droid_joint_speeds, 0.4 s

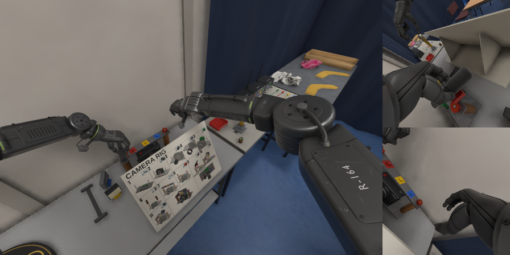R joints 93 0 -115 61 67 -25 26, 661 124 1104, 36 0 -93, 55 81 21, 40, tips 13 13 105, 20 66 105, 5 66 106, -8 34 56, -18 33 50. L joints 84 68 -109 82 130 -45 -69, 511 355 1015, -1 -1 -100, -49 87 0, 19, tips 12 -22 104, 19 -57 105, 6 -50 105, -8 -36 47, -18 -35 42. Torso joints 879. Base. Camera 137 12 1553, 71 8 -70, 11 -99 0

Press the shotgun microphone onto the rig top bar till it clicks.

[0.00, 0.00, 0.00, 0.01, -0.02, 0.00, 0.02, 0.50, 0.000, 0.000, 0.000, 0.000, 0.000, 0.000, 0.000, 0.000, 0.000, 0.000, 0.000, 0.000, 0.000, 0.000, 0.000, -0.11, -0.28, 0.00, -0.36, 0.09, 0.19, 0.18, 0.95, 0.000, 0.000, 0.000, 0.000, 0.000, 0.000, 0.000, 0.000, 0.000, 0.000, 0.000, 0.000, 0.000, 0.000, 0.000, 0.002, 0.000, 0.000, 0.000]
